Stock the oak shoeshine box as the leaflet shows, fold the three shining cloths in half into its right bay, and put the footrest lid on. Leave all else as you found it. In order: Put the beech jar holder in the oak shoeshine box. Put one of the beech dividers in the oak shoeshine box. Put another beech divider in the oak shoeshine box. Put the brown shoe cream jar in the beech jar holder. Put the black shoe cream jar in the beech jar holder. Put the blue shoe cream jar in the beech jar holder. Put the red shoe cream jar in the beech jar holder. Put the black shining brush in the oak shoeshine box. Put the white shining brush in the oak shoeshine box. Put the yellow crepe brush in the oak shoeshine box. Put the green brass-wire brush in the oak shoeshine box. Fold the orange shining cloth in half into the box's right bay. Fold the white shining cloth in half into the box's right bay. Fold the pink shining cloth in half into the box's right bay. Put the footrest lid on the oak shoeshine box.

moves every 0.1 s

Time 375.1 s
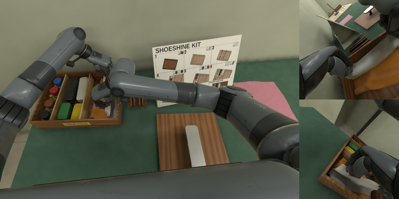C559 R448637326497600500400497492000t517544621i524556625m506553623r486542556e560592304 L444639372497600500400497492000t518457622i524444624m506447624r486457557e405583288 E494558

R492510499500500501500 L492509500500500502500
R492510500500500501500 L491509500
R492510500500500502500 L491508500500500501500
R492509499500500502500 L491508499500500502500
R492509499500500502500 L492507499
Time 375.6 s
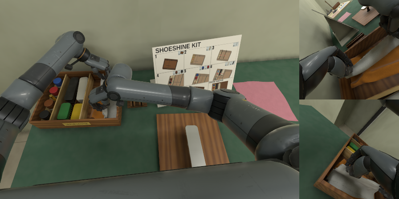C559 R444642325495600500401495492000t517544621i524556625m506553623r486542556e556594303 L439644372494600500400494492000t518457622i524444624m506447624r486457557e405583287 E494558

R491509499500500502500 L492507500500500502500
R490509499500501503500 L492507500500501503500
R492508499 L492506500
R493507499500500502500 L493505499500500502500
R494505499500500502500 L495503499
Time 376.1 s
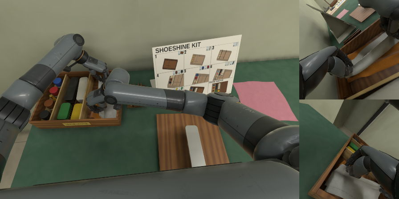C559 R439647325491600499401491492000t517544621i524555625m506553623r486542556e553596301 L435647372490600500401490493000t518457622i524444624m506447624r486457557e405583287 E494558

R495503499 L496502500500500501500
L498501500500500501500
R499500500
L500500500
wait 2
R499500500500500501500 L499500500
